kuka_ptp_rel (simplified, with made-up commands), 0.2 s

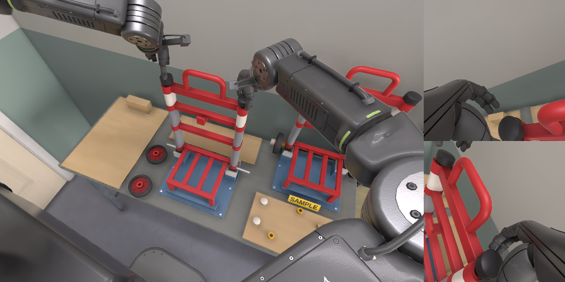R joints 117 37 -114 93 102 -47 16, 581 -99 458, -3 -1 -100, 78 63 -3, 44, tips 13 11 105, 20 68 105, 5 68 105, -8 34 54, -18 33 48. L joints 135 23 -129 100 91 -74 104, 555 133 491, -1 0 -100, -82 -58 1, 47, tips 12 -10 105, 20 -69 105, 6 -69 105, -8 -34 55, -18 -33 50. Torso joints 821. Base. Camera 162 -223 890, 50 27 -83, 47 -88 0

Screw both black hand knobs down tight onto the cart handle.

R: PTP_REL {A1 -3.61, A2 0.16, A3 4.41, A4 -3.54, A5 6.21, A6 -3.27, A7 -15.59}
R: GRIP(43.9)
R: SET_ring({ring_x 0.0, ring_y 0.2, ring_z 1.1})
R: SET_little({little_x 0.4, little_y 0.0, little_z 1.3})
L: PTP_REL {A1 0.77, A2 -5.70, A3 -4.85, A4 -3.90, A5 6.80, A6 -1.13, A7 7.07}
L: GRIP(46.9)
